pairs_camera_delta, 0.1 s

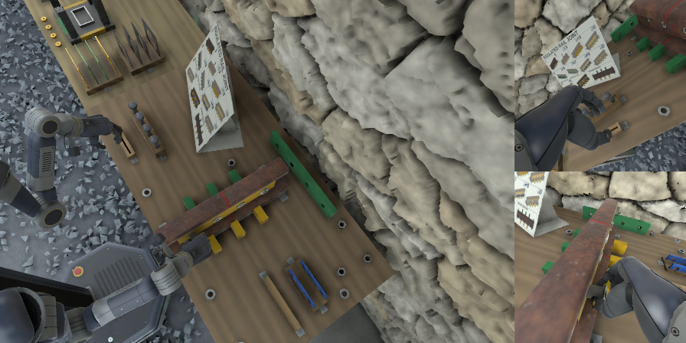R -213 228 1187, -27 -1 96, 86 -44 24, 9, tips 15 31 124, 16 65 125, 6 45 63, -10 42 56, -22 42 51. L -490 -95 1168, -6 40 91, -83 49 -27, 32, tips 15 -23 124, 23 -70 125, 7 -71 125, -10 -40 66, -21 -39 59. Base. Camera 1286, 7 -40 -91

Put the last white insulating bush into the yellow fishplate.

R: position x=-1 y=+0 z=+3 rotation rx=+6.4 ry=-3.7 rz=+2.0 grip=-9 thumb thumb_x=+2 thumb_y=+21 thumb_z=-7 index index_x=+3 index_y=-20 index_z=-7 middle middle_x=+0 middle_y=+0 middle_z=+0 ring ring_x=+0 ring_y=-1 ring_z=+1 little little_x=+1 little_y=+0 little_z=+0 | L: position x=+0 y=+0 z=+0 grip=+1 thumb thumb_x=-1 thumb_y=+1 thumb_z=+0 index index_x=+0 index_y=+0 index_z=+0 middle middle_x=+1 middle_y=+0 middle_z=+0 little little_x=-1 little_y=+0 little_z=+0 | base forward=+0 left=+0 turn_left=+0.0
